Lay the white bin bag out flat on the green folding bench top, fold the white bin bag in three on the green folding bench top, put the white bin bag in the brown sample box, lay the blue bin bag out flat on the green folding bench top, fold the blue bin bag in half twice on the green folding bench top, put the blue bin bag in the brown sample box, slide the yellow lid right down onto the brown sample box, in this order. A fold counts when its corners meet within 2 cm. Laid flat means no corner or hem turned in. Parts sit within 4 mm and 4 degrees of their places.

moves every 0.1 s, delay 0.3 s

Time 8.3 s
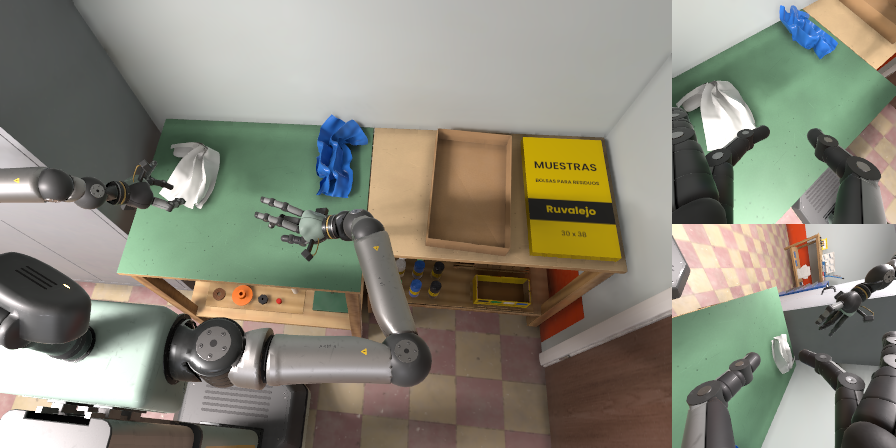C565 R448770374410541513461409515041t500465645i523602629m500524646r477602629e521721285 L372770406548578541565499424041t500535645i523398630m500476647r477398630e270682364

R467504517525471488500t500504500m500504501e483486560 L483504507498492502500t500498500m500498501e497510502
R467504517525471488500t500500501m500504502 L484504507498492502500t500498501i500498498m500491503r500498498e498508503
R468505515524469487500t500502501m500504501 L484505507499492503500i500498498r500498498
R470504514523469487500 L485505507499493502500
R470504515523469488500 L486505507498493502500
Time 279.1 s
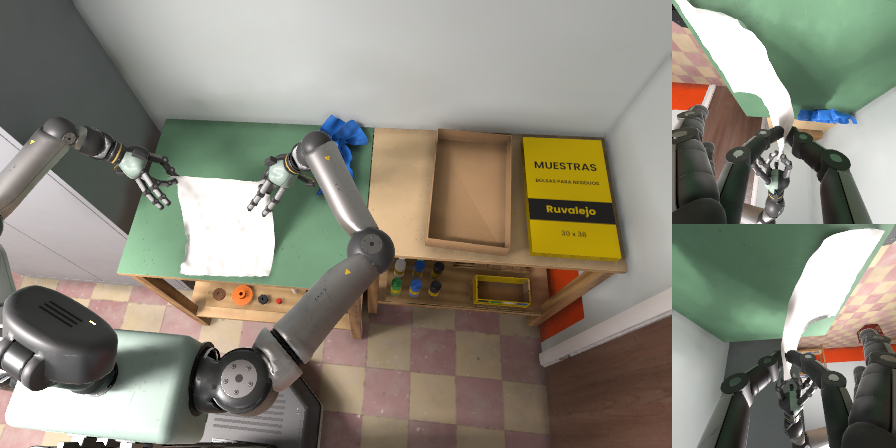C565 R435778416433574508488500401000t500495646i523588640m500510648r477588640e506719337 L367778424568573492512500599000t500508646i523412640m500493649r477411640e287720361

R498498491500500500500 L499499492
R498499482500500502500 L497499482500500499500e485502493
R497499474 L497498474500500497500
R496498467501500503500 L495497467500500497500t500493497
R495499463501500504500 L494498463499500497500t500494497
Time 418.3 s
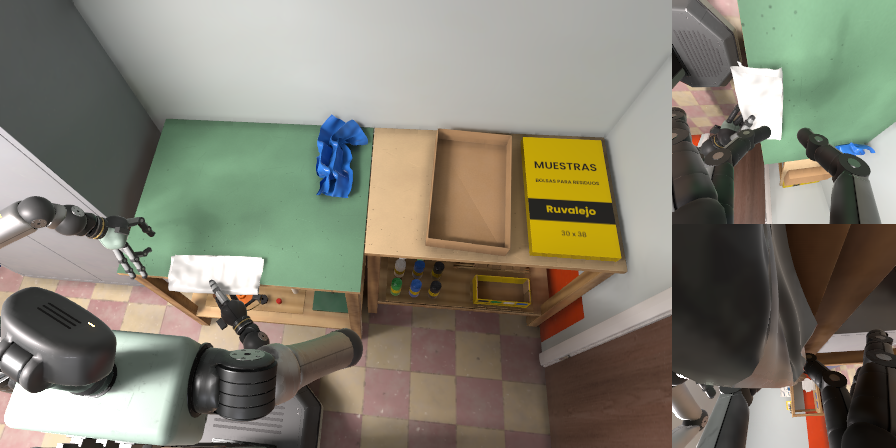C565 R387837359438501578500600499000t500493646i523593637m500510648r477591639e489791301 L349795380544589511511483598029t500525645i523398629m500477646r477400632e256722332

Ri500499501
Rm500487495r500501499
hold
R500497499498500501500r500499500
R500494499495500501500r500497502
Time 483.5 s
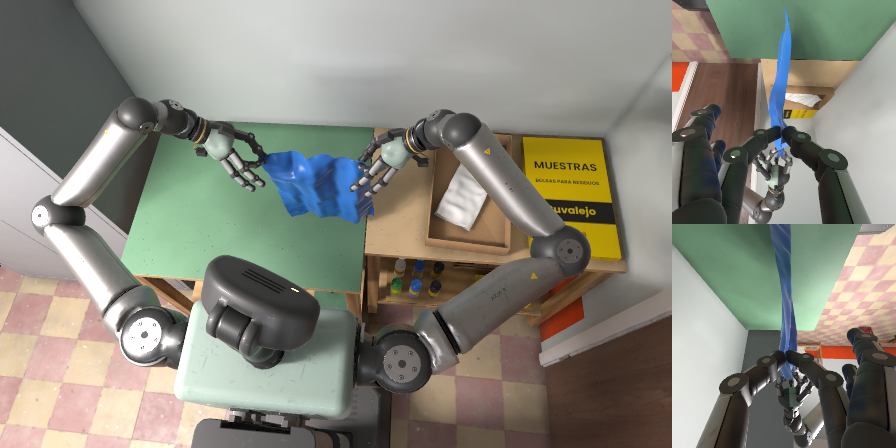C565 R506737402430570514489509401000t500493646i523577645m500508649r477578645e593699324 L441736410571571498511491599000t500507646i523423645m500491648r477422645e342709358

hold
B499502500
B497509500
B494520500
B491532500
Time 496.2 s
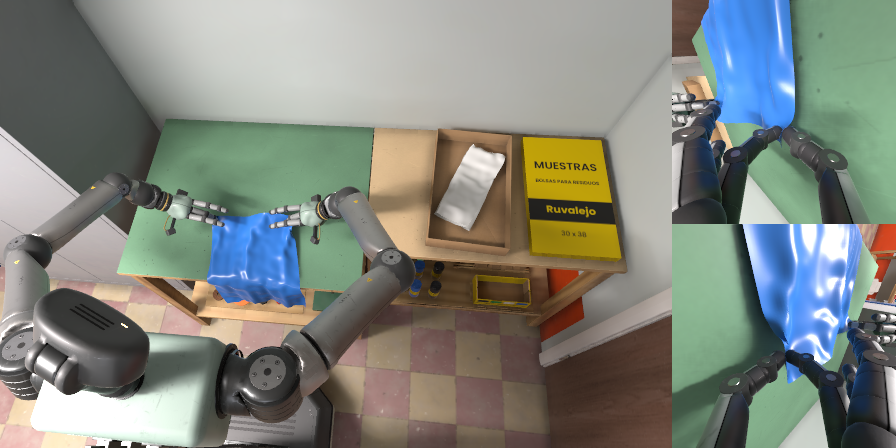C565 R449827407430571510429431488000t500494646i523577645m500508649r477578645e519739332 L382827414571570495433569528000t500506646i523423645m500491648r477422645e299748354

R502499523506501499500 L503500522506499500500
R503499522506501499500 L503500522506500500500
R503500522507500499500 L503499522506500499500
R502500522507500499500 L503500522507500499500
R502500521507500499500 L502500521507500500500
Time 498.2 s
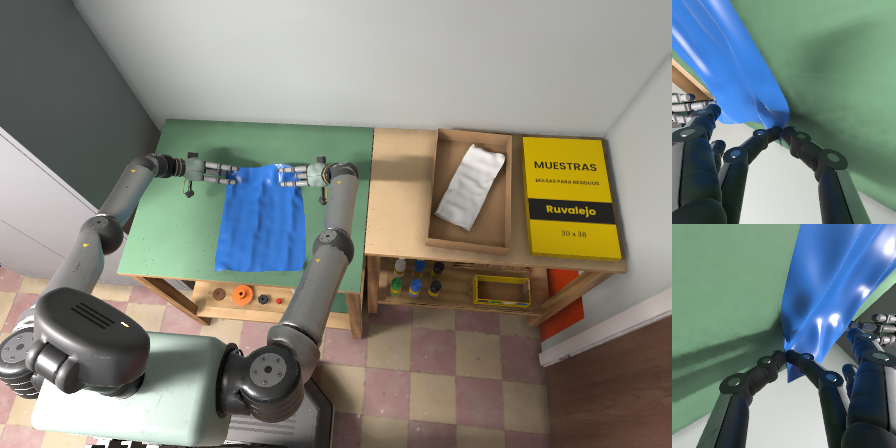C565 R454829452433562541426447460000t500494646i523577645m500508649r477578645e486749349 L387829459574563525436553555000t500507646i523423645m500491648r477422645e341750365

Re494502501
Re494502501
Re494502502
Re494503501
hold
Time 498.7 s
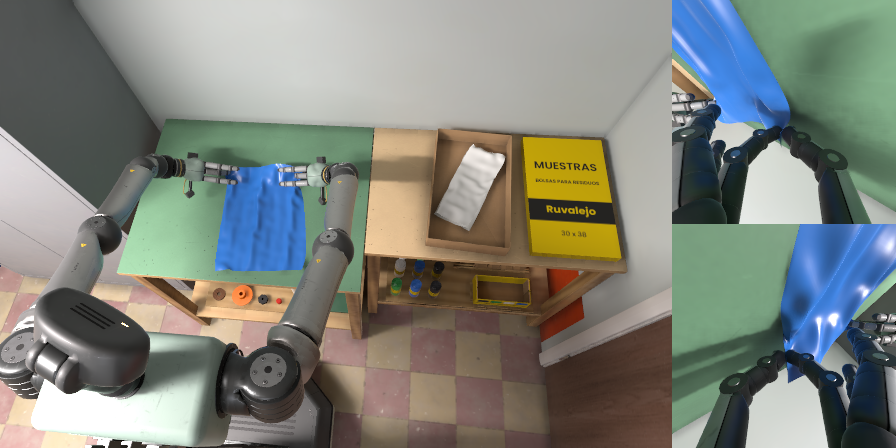C565 R454830452434562541425447460000t500494646i523577645m500508649r477578645e486749349 L387829459574563526436553555000t500507646i523423645m500491648r477422645e340750365

L500497496
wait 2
Rt500506496i500506497m500487493r500506497 Lt500493496i500494497m500513494r500494498
Rt500496498i500517491m500498496r500514492 Lt500503498i500483491m500502497r500487493
Rt500489500i500518489m500507498r500521487 Lt500511499i500484491m500493498r500482489
Rt500488500i500517489m500509499r500515491 Lt500512499i500484489m500491498r500483488
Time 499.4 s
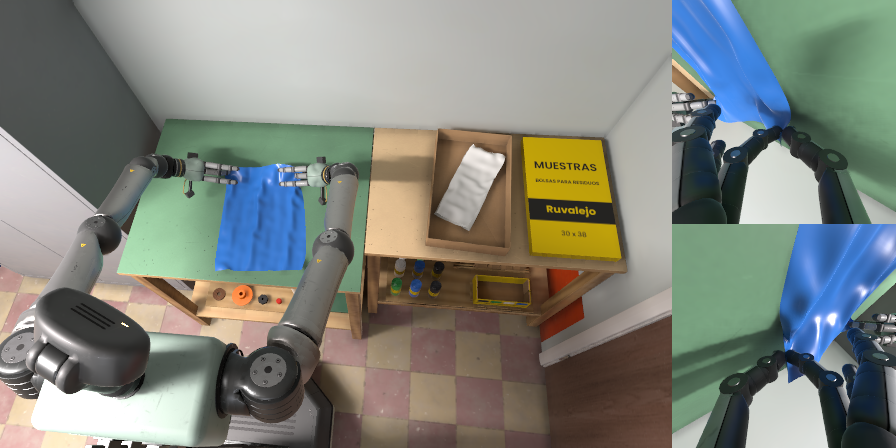C565 R454830452434562541425447460000t500494646i523577645m500508649r477578645e486749349 L387829459574563526436553555000t500507646i523423645m500491648r477422645e340750365

Rt500489500i500512491m500510500r500510492 Lt500511500i500488491r500488491
Rt500494500m500505500r500506495 Lt500505500i500491493m500496500r500492494
Rt500498500
hold
hold
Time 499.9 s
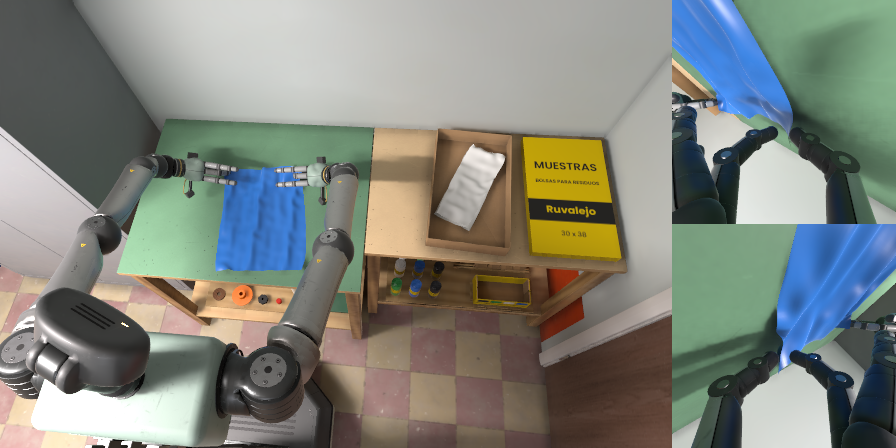C565 R454830452434562541425447460014t500483645i523600632m500515647r477598633e486749349 L387829459574563526436553555015t500517645i523402633m500484646r477402633e340750365

hold
hold
hold
hold
hold
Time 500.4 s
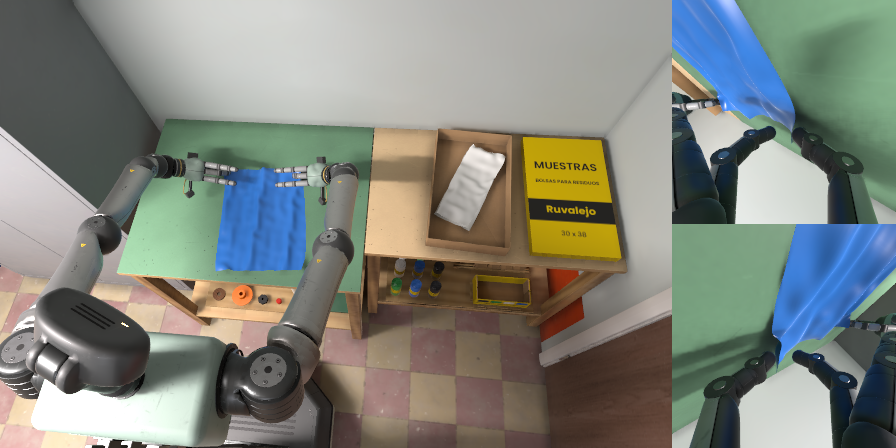C565 R454830452434562541425447460018t500481645i523602629m500517646r477602629e486749349 L387829459574563526436553555018t500519645i523397629m500483646r477397629e340750365

hold
R500498497 L498497496
R504497496 L495497496e498502498
R507498495 L491497497e496501499
R512498494 L487497497e493501499
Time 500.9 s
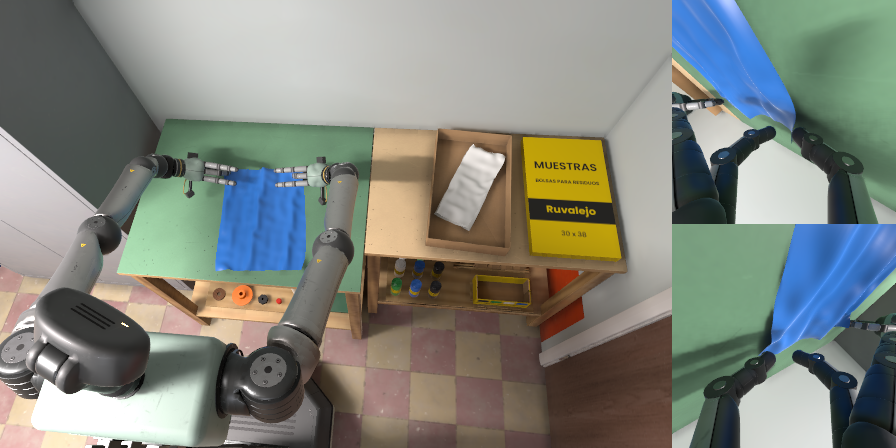C565 R454830452434562541425447460018t500481645i523602629m500517646r477602629e486749349 L387829459574563526436553555018t500519645i523397629m500483646r477397629e340750365

R515497494500499500500t500498500m500502500 L484496498501501500500t500502500m500498501e491501499
R515493493501498498500t500495500m500505500 L484493496502502501500t500505500m500495501
R509489491503496495500t500494500m500505500 L488490493504503503500t500506500m500494500
R505484488505494492500m500504500 L492485490506506506500
R499480486506492490500 L497480486509508509500
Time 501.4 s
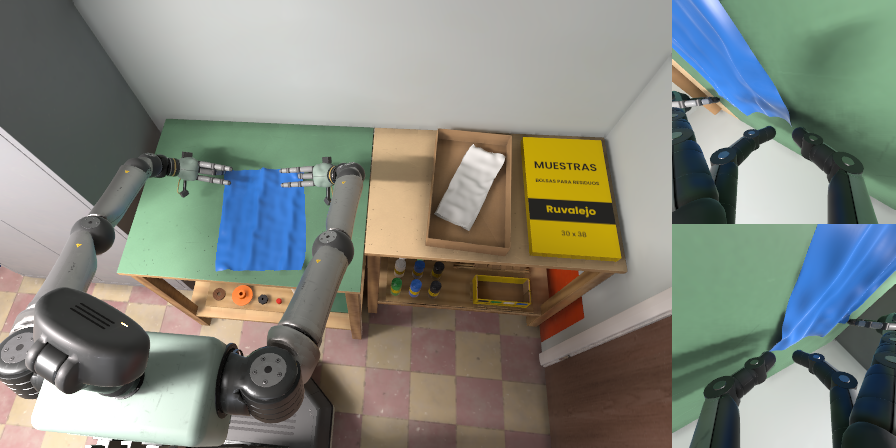C565 R460829451433562541425447460019t500481645i523602629m500518646r477602629e485749349 L381829460574563526436553556018t500519645i523397629m500483646r477397629e335750365

R497477485507491488500t500499500 L500477485510509510500m500499500
R495477485508490487500 L501477484510511510500
R494478485508489488500 L502478484510511511500
R494479485507489488500 L501479484510511511500
R493481482505488488500 L502481481509512510500
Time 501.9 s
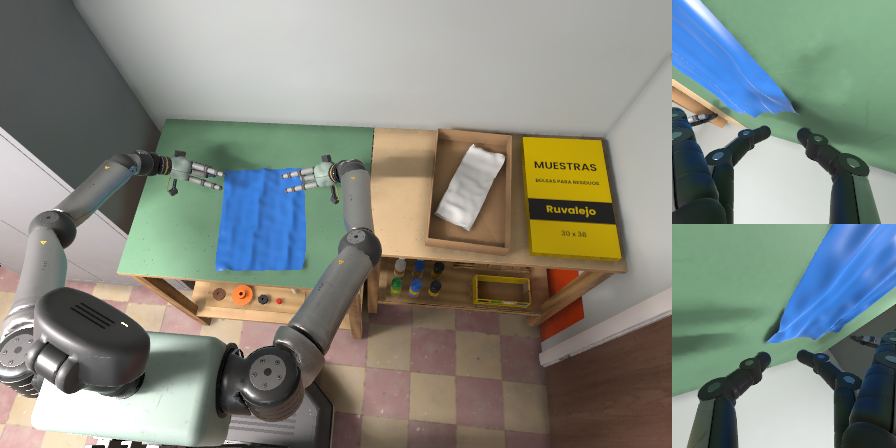C565 R463823447438568540424461448029t500475645i523602629m500523646r477602629e504739344 L378822456569567526437539567030t500524645i523397629m500477646r477398629e315738365

R492483478504487489500 L502483477507513510500
R491486474503486490500 L502486473505514509500
R491488472501485490500e502476500 L502488470503515509500
R490489471500484490500 L503489469503516510500
R489488471501484490500 L503488470503516510500
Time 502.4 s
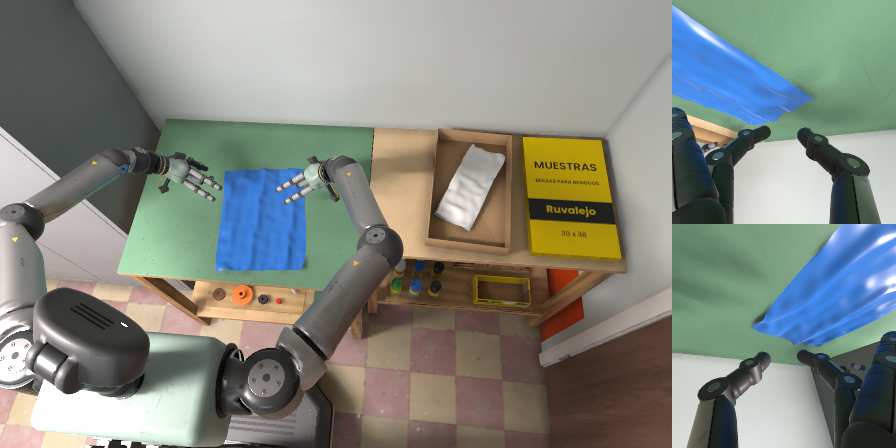C565 R459811437447577536433488427030t500475645i523602629m500523647r477602629e513726339 L379811446559577524450511586030t500525645i523397629m500477646r477398629e305725363

R490489470501485490500 L502489470503515509500
R490489471500485490500 L503489469503515509500
R489489471500484490500 L503489469503516510500
R489489471500485490500 L503490470502515510500e507479501
R491491473500486491500 L503490471502514509500e509479501
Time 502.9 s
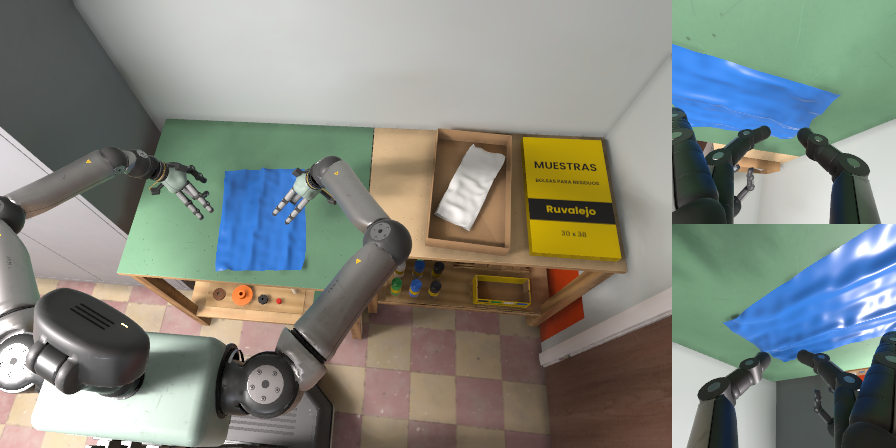C565 R454805421454585524456502410030t500475645i523602629m500523647r477602629e516714337 L380805429550585514477498597030t500525645i523397629m500477646r477398629e302713361

R491491476501487492500 L502491474502513508500
R494493481500491494500 L501493481502509506500
R496495488500494496500 L501495488501506504500
R497498494500497498500 L501498493
hold
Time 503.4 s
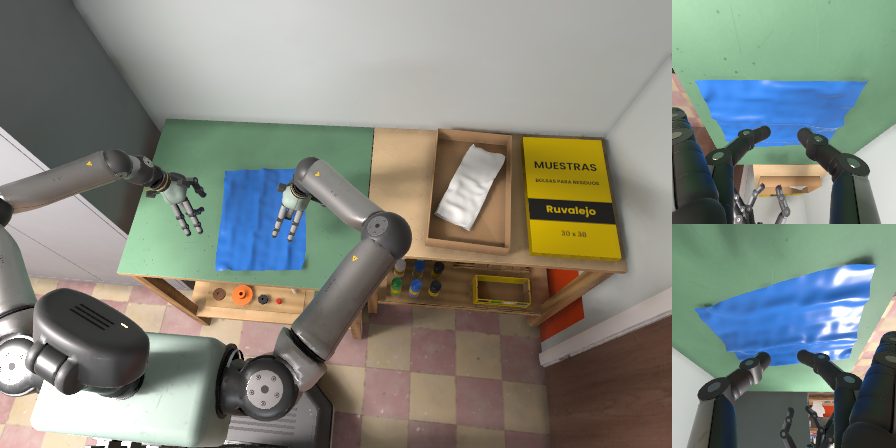C565 R450800406464592514483508402030t500475645i523602629m500523647r477602629e515704337 L381800413538592506505492600030t500525645i523397629m500477646r477398629e304702361

hold
hold
hold
hold
hold
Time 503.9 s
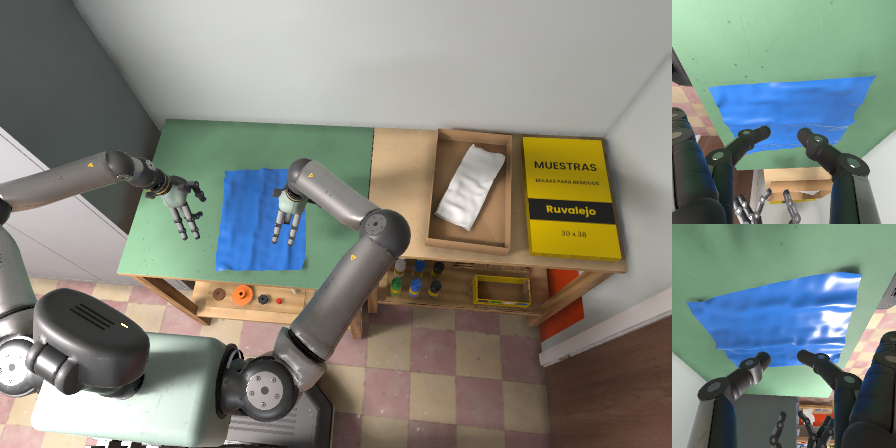C565 R449799403467594512489509401030t500475645i523602629m500523647r477602629e514702337 L382799410535594505511491599030t500525645i523397629m500477646r477398629e305700361

R500498498
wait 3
B503499500
B512496499
R500500500 B522493498
B528491498
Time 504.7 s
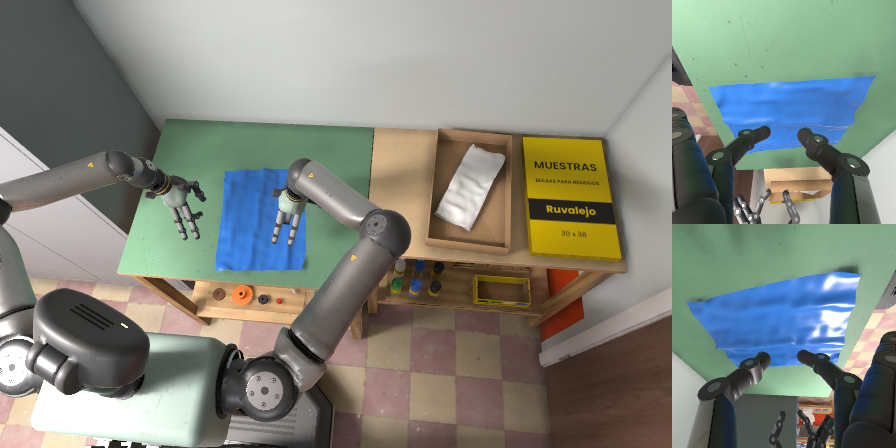C565 R449799403467594512489509401030t500475645i523602629m500523647r477602629e514702337 L382799410535594505511491599030t500525645i523397629m500477646r477398629e305700361

B527491499
B517494499
hold
hold
hold
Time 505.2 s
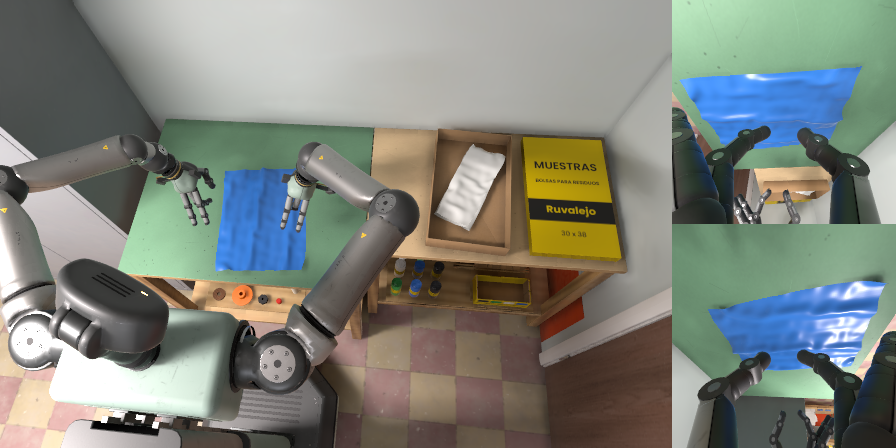C565 R455800416467594512488508401030t500475645i523602629m500523647r477602629e519702347 L388800423535594504511492599030t500525645i523397629m500477646r477398629e310701372

hold
hold
hold
hold
hold
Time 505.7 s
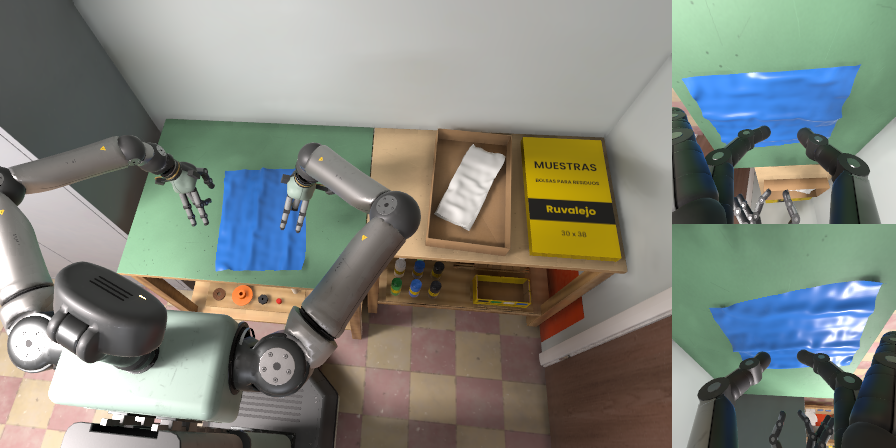C565 R454798413467594513488509401030t500475645i523602629m500523647r477602629e520702348 L387798421535593505511491599030t500525645i523397629m500477646r477398629e310700373

hold
hold
R498503503501500498500 L502503502502499501500
R496507508503500496500 L505506505504498503500
R492511514506500493500 L508511508506497506500
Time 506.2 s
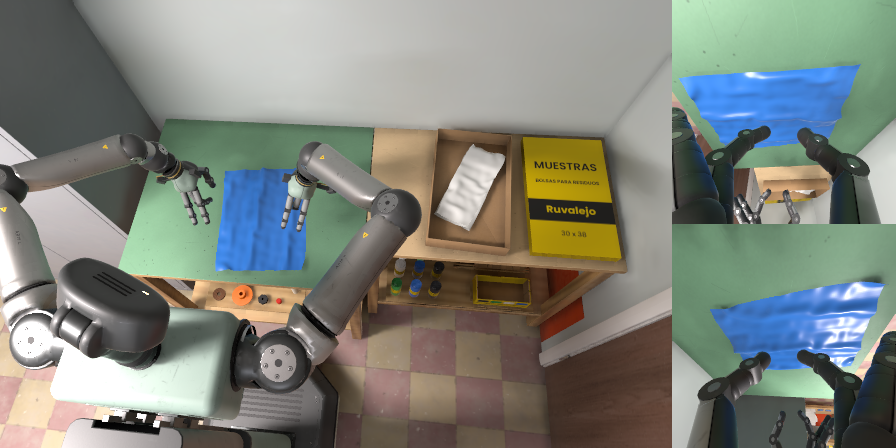C565 R455799414467594512488509401030t500475645i523602629m500523647r477602629e520702348 L388799422535594504511491599030t500525645i523397629m500477646r477398629e311700373

R488515519508500490500 L512515511509495509500
R486518523510499488500 L515518514512493510500
R485521525511499487500 L516520516513493511500
R485522525511500487500 L516521516513493511500
R486521525511500488500 L516522514512493510500
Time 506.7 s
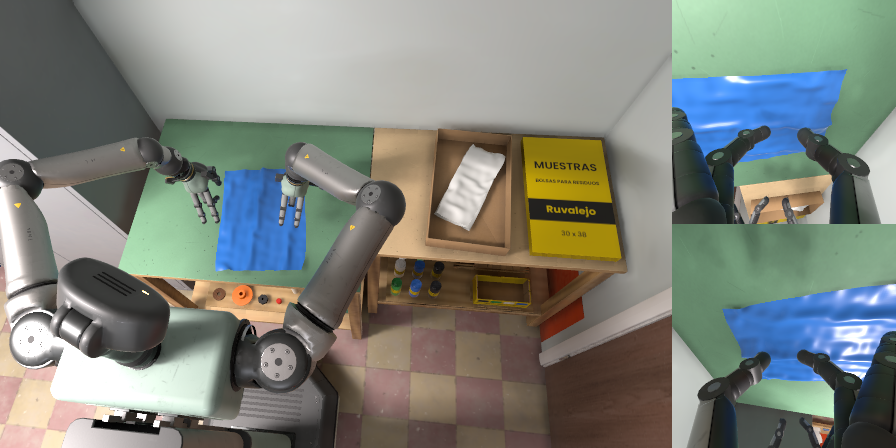C565 R451805422478595521491520402030t500475645i523602629m500523647r477602629e513703354 L392805427524596517507481598030t500525645i523397629m500477646r477398629e318701376

R489521519509500490500 L512521511510495508500
R492521513507500492500 L509520508508496506500e526524505
R496520507504500495500e486523507 L505519504505498504500e515525503
R498519502 L501519500502499502500e511518502
R500518500 L500518499
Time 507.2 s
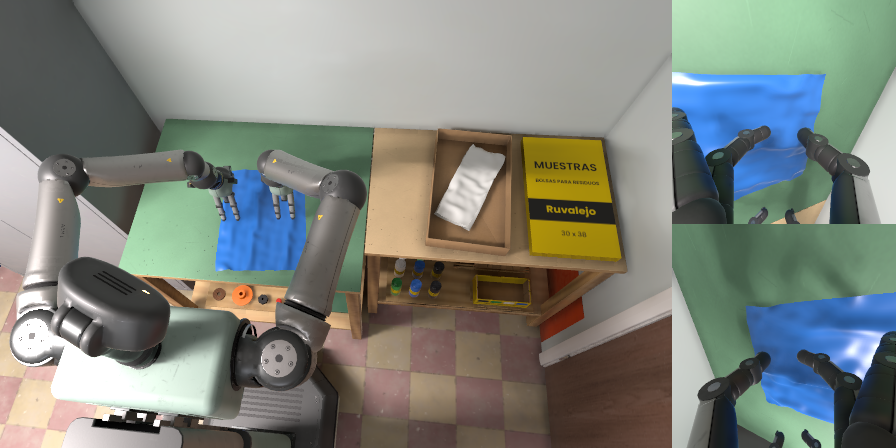C565 R444818435498592538498538408030t500475645i523602629m500523647r477602629e494709364 L399817436504592538501462592030t500525645i523397629m500477646r477398629e339707382

R500515499 L500516499
R500510499 L500511499
R500506499 L500505499
L499502498
R501500499
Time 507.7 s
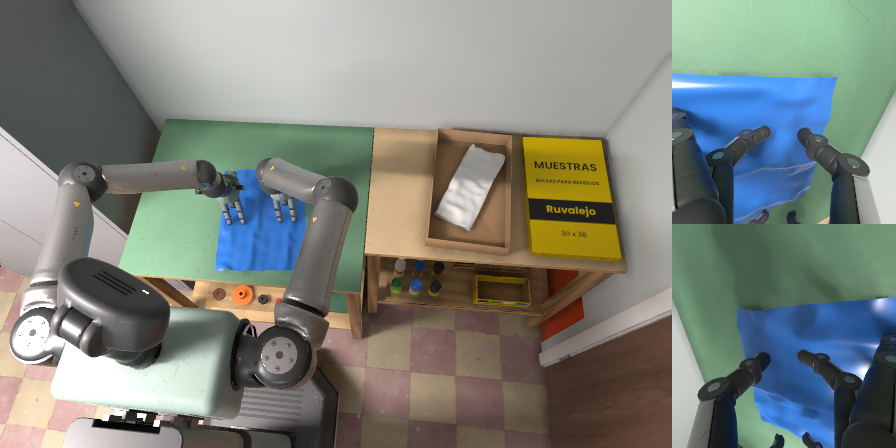C565 R443827437501592540499540408030t500475645i523602629m500523647r477602629e490717367 L400827437500591541501459591030t500525645i523397629m500477646r477398629e345717383

L498501499
R502500499 L497501499
R502500499 L497501499i500501501
R502500499
Ri500499500 L498501499i500502501r500501500
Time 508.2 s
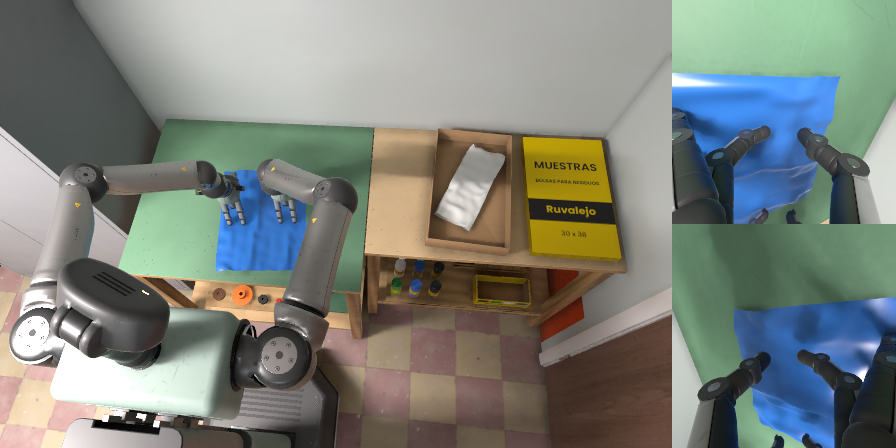C565 R443829437500592540499540408030t500475645i523603629m500523647r477602629e490719367 L400828437500592540501460592030t500525645i523397629m500477646r477397629e345718383

R501500498 L498501498
R500499495 L498501496501501500500
R500499491501501500500 L498500493
R499500486501502500500r500501500 L497500488501502500500
R498500482501502500500i500500501 L497500485501503500500i500501501
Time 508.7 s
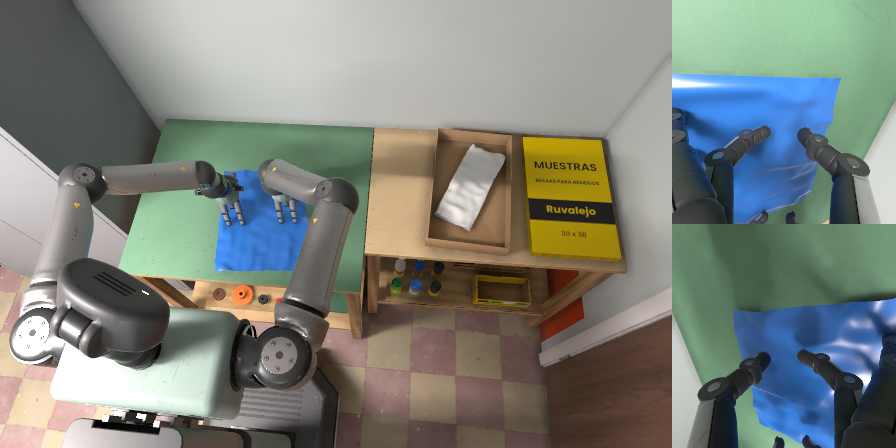C565 R444829436500592540499540408030t500475645i523602629m500523647r477602629e490719366 L399828437500592540500460592030t500525645i523397629m500477646r477398629e344718383

R498500480501502500500 L497500484501503500500r500501501
R498500479501503499500 L497501483501503500500
R498500479501503499500i500499501 L497501482501503500500
R498501479501502500500 L497501482501503500500
R498501479500502500500r500501499 L498501483501503500500
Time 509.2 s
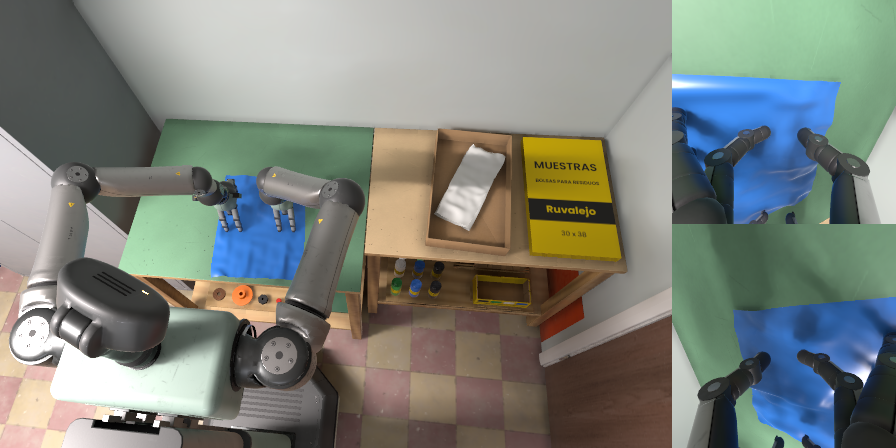C565 R444828428502592540495540409030t500475645i523603629m500523647r477603629e493718365 L398828430502592540504460592030t500525645i523398629m500477646r477398629e341716383

R498501479500503500500 L498501484i500500501r500499500
R499501483 L497501486501502500500
R499500487501502500500r500501498 L498500488501502500500
R499499492 L498499493
R499496495r500502497 L499496496501501500500e500497500
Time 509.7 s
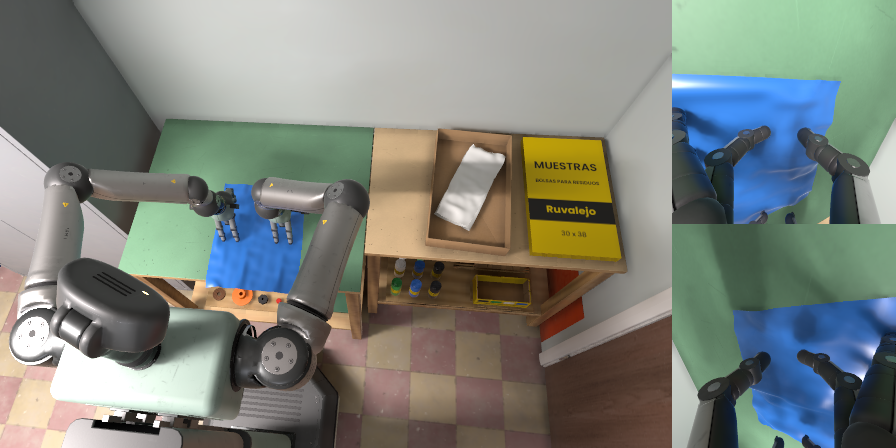C565 R443828417504592540491540409030t500475645i523603629m500523647r477602630e496718364 L398828422504592540508460591030t500525645i523397629m500477646r477397629e337716383

R500490497r500502496 L499490498e500493500
R500483498r500503497 L499483497e498488499
R501477496r500502498e503485498 L498477496i500499499
R502474492501499501500t500498500m500502500e507482496 L496474493501501498500t500502500m500498500
R502477483502497504500t500495500m500506500 L494476485501502495500t500505500m500495500
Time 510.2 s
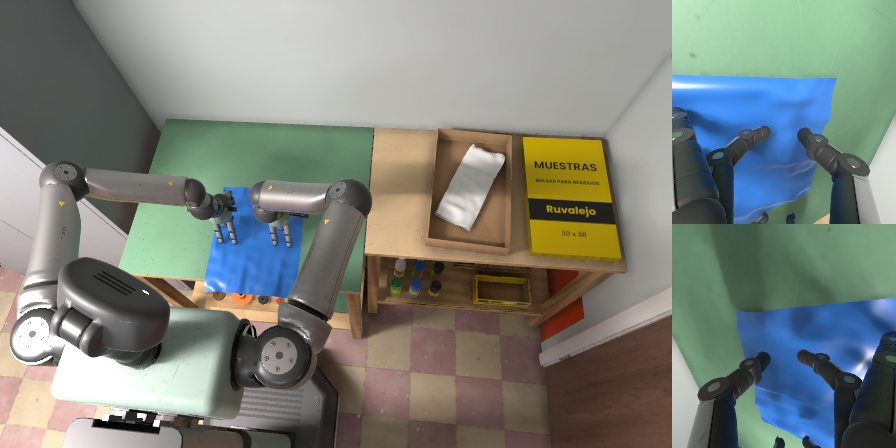C565 R443826414504591540490540409030t500475645i523602629m500523647r477600632e497717364 L397825419504592540510460591030t500525645i523398630m500477646r477398629e336714382

R502482474503496507500t500491500m500509500r500502498 L491481476501504493500t500508500m500492500
R502487465504494511500t500490500m500509500 L489488466501507489500t500509500m500491500
R502492458505492513500t500493500 L488492459501508486500
R501495454505491514500r500502498 L487495455501508484500e430526471
R501496452505490515500 L486496455502509484500
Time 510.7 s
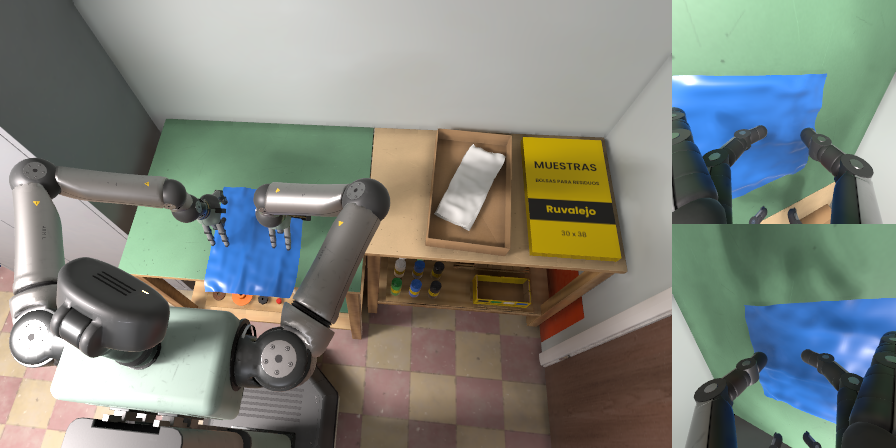C565 R443814406495590544491543410042t500470645i523602629m500529647r477598633e506709359 L394814411515590541511457590041t500530645i523397629m500471647r477398630e326706380

R501496452506490516500 L486496455502509484500e430535450
R502496453506491516500r500503498e549533427 L487496455502509483500t500501500e433536439
R502496453506491516500e539532422 L487497454502509483500e443533432
R502497454506491516500r500504497e529526422 L487497455502509483500e454525430
R502499456507491514500r500505496 L488498458503509484500e466515437
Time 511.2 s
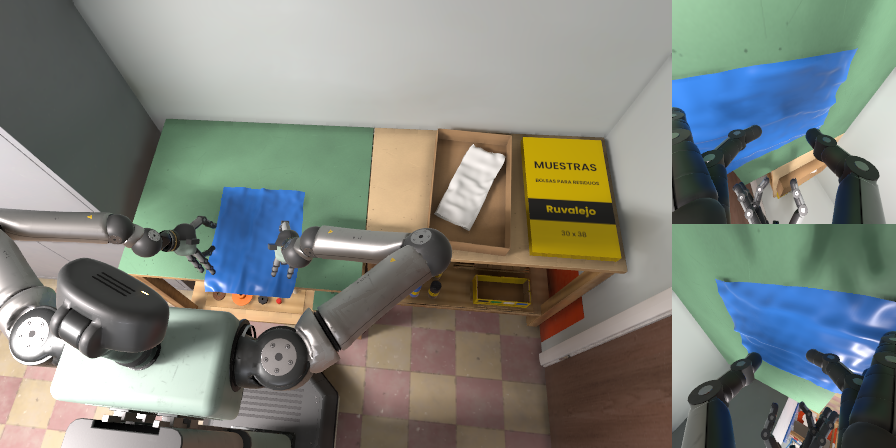C565 R444811380463579548493549413051t500465645i523602629m500533647r477596635e536718333 L389811387547580539511451587050t500535645i523397629m500467647r477398629e289718361

R501502459509492512500 L489502460506508486500e477510447
R499507464512494509500e504511458 L491508464510506489500e486509463
R499512470515496504500e500515474 L494512470513504493500e494512478
R499517474517498500500e498520489 L496516475516502495500e500518491
R498519478518499499500e495527499 L497519477518501496500e505526499
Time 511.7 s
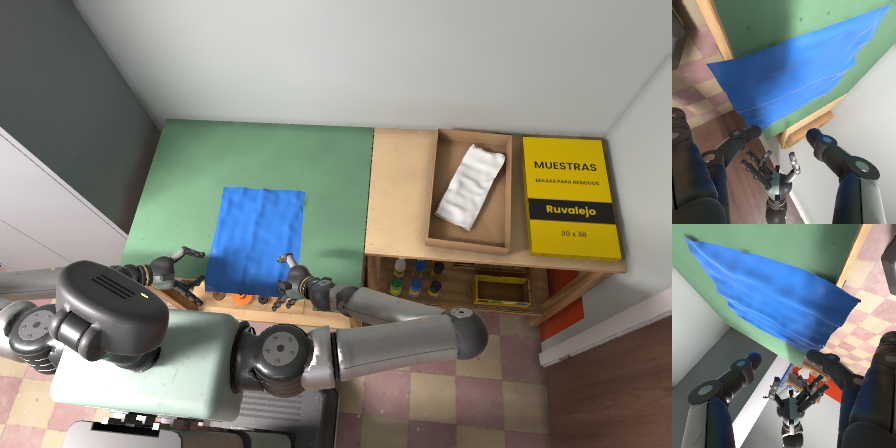C565 R444810358439562549492557418051t500465645i523602629m500534647r477602630e550729295 L384809365571562535509443582051t500535645i523397629m500466647r477398629e266730326

R498520481519500498500e493531504 L497520481518500497500e508532501
R498520483519500498500e490535504 L498520483519499498500e510536499
R498518487519500498500e488536502 L499518487519499498500
R499518492519500498500e486536502 L499518491519500498500
R499518494519500498500e484536504 L500518494519500497500
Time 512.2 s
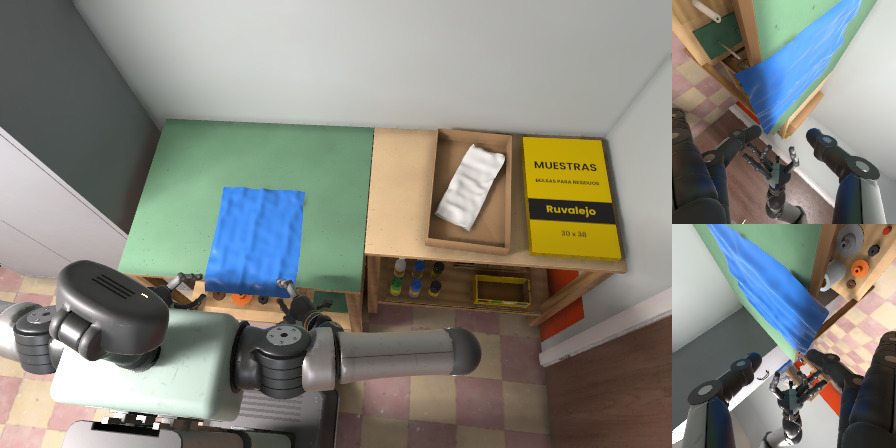C565 R443819344436541565494581442051t500465645i523602629m500534647r477603629e549741289 L381819351577541549506419558051t500535645i523397629m500466647r477398630e267741320

R499518496519501498500 L500518495518499497500
R500520497518501498500 L500519497518499498500
R500522498517500498500 L500522498518500498500
R500522500515500498500 L501522500515500498500
R500522502513500498500 L501522502513499498500
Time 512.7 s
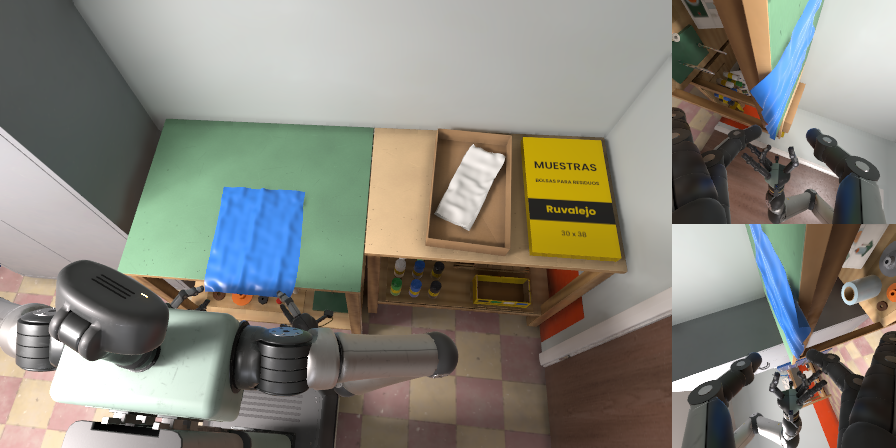C565 R443829341437518576497597475051t500465645i523602629m500534647r477603629e541761291 L381829347578518560503403526051t500535645i523397629m500466647r477398630e275761321

R500517503509501499500e483521494 L500517503509499499500e515521489
R500511502506501499500e489513492 L500511501505500500500e508512490
R500506500 L500505500e503506495
L500501500501499500500
R500499500
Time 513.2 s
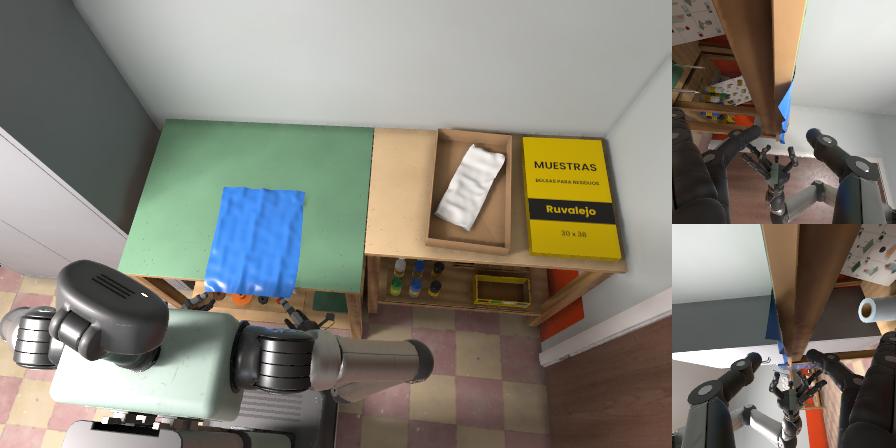C565 R443840342437501578500600499051t500465645i523602629m500534647r477603629e530777290 L381839348578501562500400501051t500535645i523397629m500466647r477398630e286777317

hold
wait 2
R500500500
R501500500
hold
R500500499
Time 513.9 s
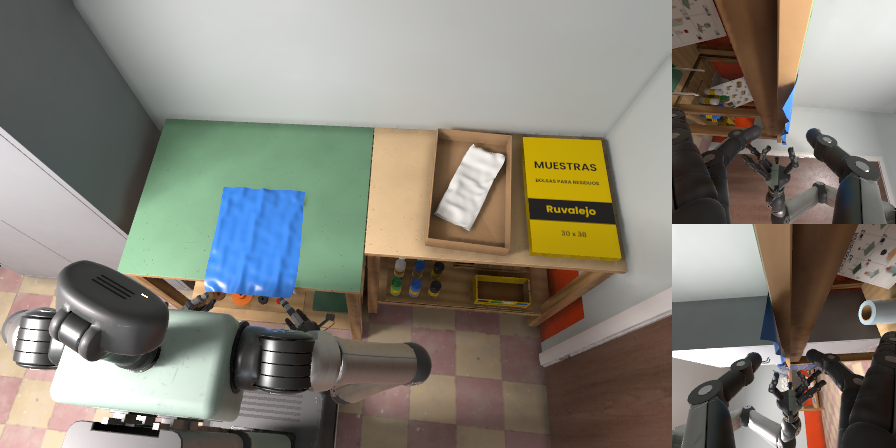C565 R443840342438500578500600500051t500465645i523602629m500534647r477603629e529778289 L381840349578500563500400500051t500535645i523397629m500466647r477398630e287779316

hold
hold
R502499510 L500499510
R504499520 L501499520
R505499524 L501499524
R504499521 L501499522
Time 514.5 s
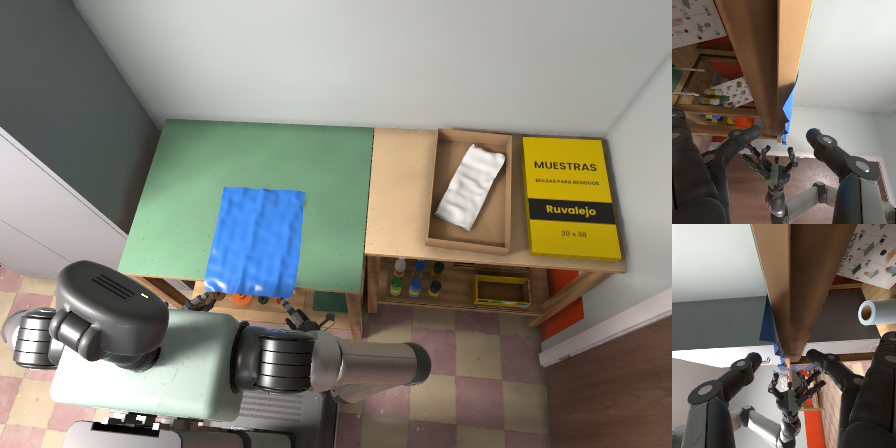C565 R443841342438500578500600500051t500465645i523602629m500534647r477603629e528778289 L381840349578500563500400500051t500535645i523397629m500466647r477398630e287779316

R503498512 L500499513
hold
R500499499
Rt500502500m500498500 Lt500498500m500502500
Rt500505500m500495500 Lt500495500m500505500
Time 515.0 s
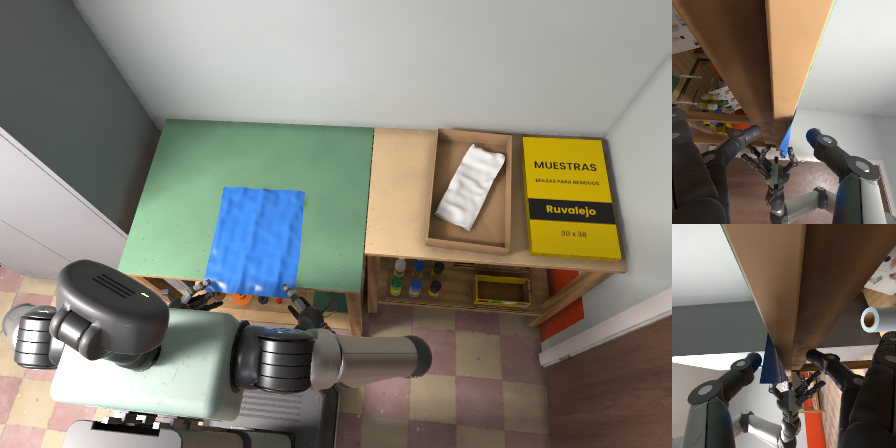C565 R445840353438500578500600500051t500465645i523602629m500534647r477603629e529777293 L382840359578500563500400500051t500535645i523397629m500466647r477398630e287777319

L500499500
R500499499t500505500m500495500 Lt500495500m500505500
Rt500505500m500495500 Lt500494500m500505500
Rt500505500m500495500 Lt500494500m500505500
Rt500505500m500495500 Lt500494500m500505500
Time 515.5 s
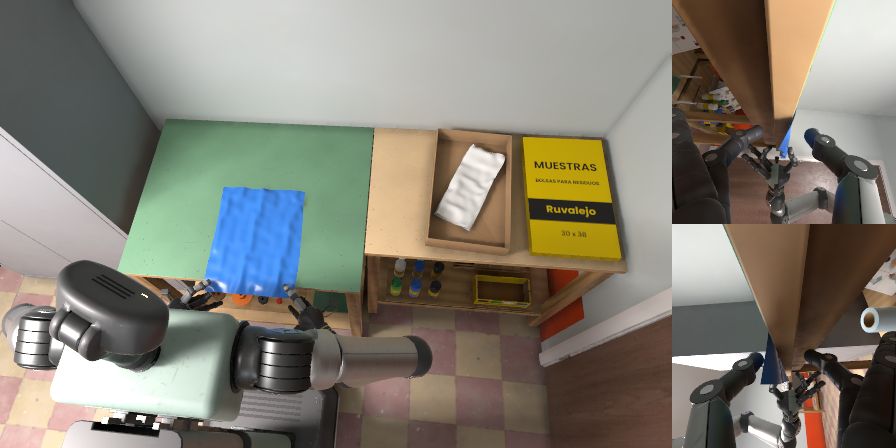C565 R445840353438500578500600500045t500468645i523602629m500530647r477603629e529777293 L381840359578500563500400500045t500532645i523397629m500470647r477398630e287777319

Rt500505500m500495500 Lt500494500m500505500
Rt500505500m500495500 Lt500494500m500505500
Rt500505500m500495500 Lt500494500m500505500
Rt500505500m500495500 Lt500494500m500505500
Rt500505500m500495500 Lt500494500m500505500
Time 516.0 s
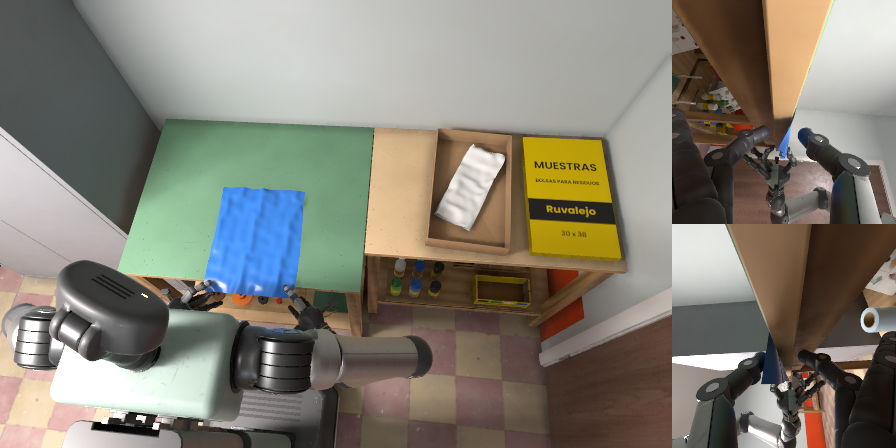C565 R445840353438500578500600500033t500474645i523602629m500524647r477603629e529777293 L381840359578500563500400500032t500525645i523397629m500476647r477398630e287777319

Rt500505500m500495500 Lt500494500m500505500
Rt500505500m500495500 Lt500494500m500505500
Rt500505500m500495500 Lt500494500m500505500
Rt500505500m500499500 Lt500494500m500505500
Rt500505500 Lt500494500m500505500
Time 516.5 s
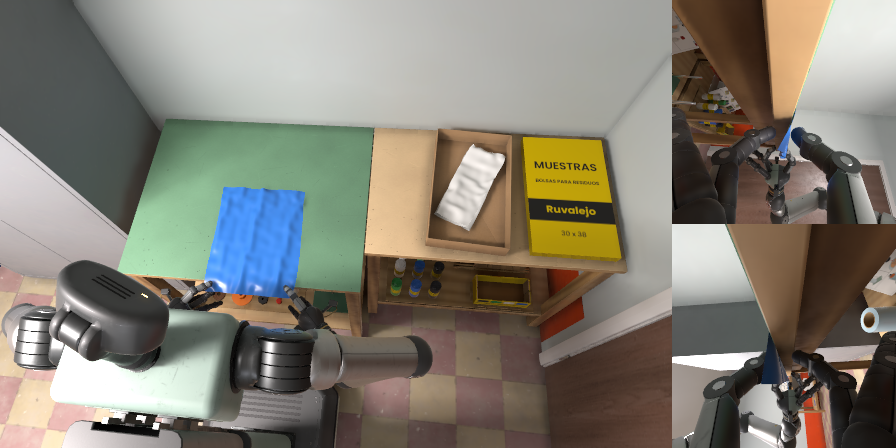C565 R445840353438500578500600500017t500481645i523602629m500516647r477603629e529777293 L381840359578500563500400500015t500516645i523397629m500484647r477398630e287777319

Rt500505500m500500499 Lt500494500m500505500
Rt500505500 Lt500494500m500505500
Rt500505500 Lt500494500m500505500
Rt500505500 Lt500494499m500507499
Rt500505500 Lm500508499
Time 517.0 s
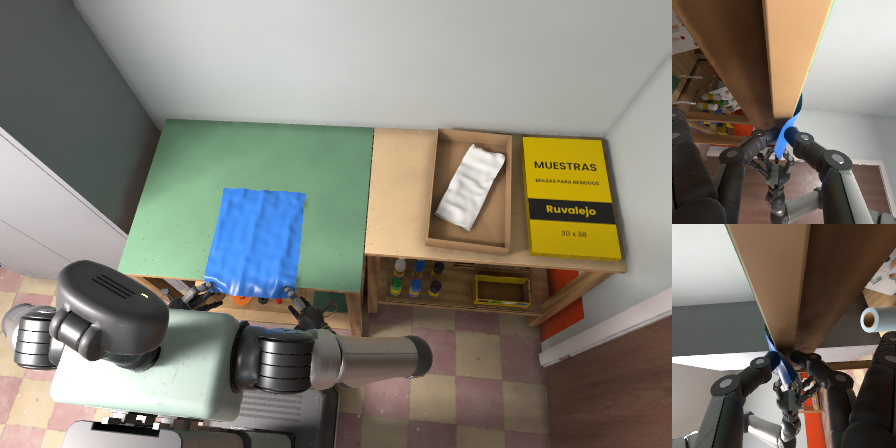C565 R445840352438500578500600500009t500488645i523602629m500515647r477603629e529777292 L381840359578500563500400500000t500509645i523397629m500491647r477398630e287777319

Rt500505500 Li500501501m500508497
Rt500506500 Lt500490496i500503503m500513494r500502502
Rt500503499m500495499r500499501 Lt500489495i500506505m500515493r500506505
Rt500506497i500497502m500490497r500496503 Li500507506r500508506
Rt500508496i500493506m500489497r500494505 Li500507505r500507506
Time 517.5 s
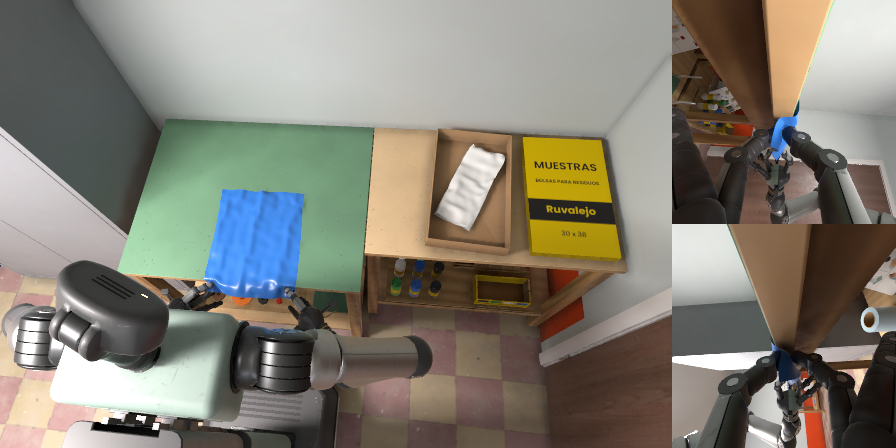C565 R445840352438500578500600500004t500493645i523602629m500515647r477603629e529777292 L381840359578500563500400500000t500507647i523397629m500491649r477398630e287777319

R500499500i500491507m500491497r500494505 L500498499i500506505r500506505
R500498500i500493505r500494505 L500497499i500507505r500507504
R500497500i500495503r500494505 L500496499i500507504
R500496500r500493505 L500496499r500503502
R499495500i500501499r500493504 L500496499i500505503
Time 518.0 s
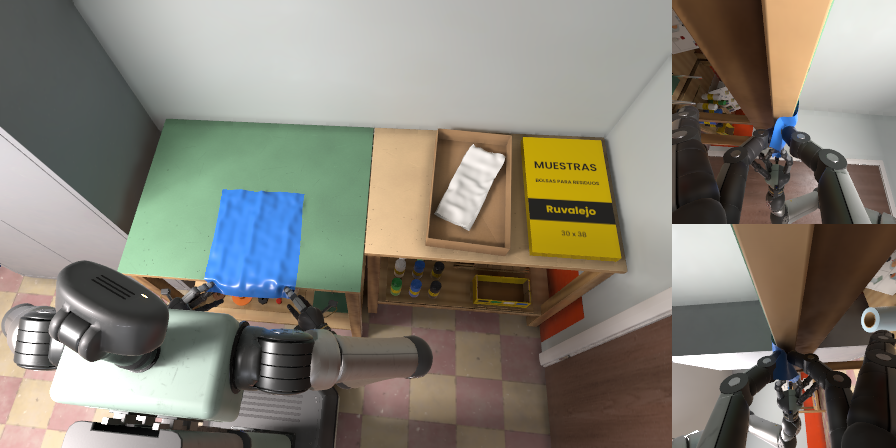C565 R445840352438500578500600500000t500494646i523595636m500511646r477598633e529777292 L381839359578500563500400500000t500506646i523406636m500491649r477406636e287777320

R499495500t500506497i500504497m500495498r500497502 L500495499i500507504
R500495499t500505498i500507495m500497499r500499501 L500495499i500507504
R500495499i500509494r500499500 L500496499i500504502
Ri500509494r500502498 L500497499i500502501
R500498500i500508494r500504497 Li500502501
